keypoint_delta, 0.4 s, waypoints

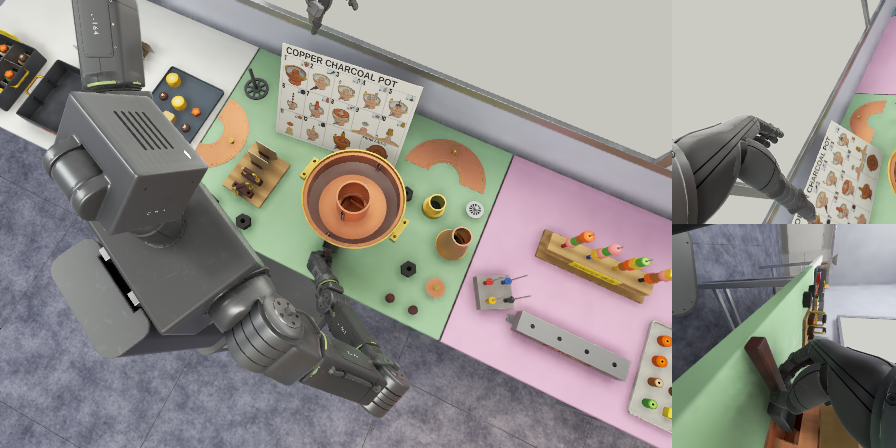R -34 1208 223, 36 70 62, -85 -1 52, 10, tips 12 27 105, 19 49 104, 8 51 104, -9 36 47, -19 35 42. L -4 660 608, 0 100 0, -78 0 -62, 81, tips 13 10 103, 18 -89 104, 3 -90 105, -11 -90 102, -24 -88 86. Base. Camera 1228, 0 96 26, 100 0 0

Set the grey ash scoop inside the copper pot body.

R494494515499504493519504485t505527489i499492497m496486494r500500500l500500500 L500500500501500500501500500 B500500500
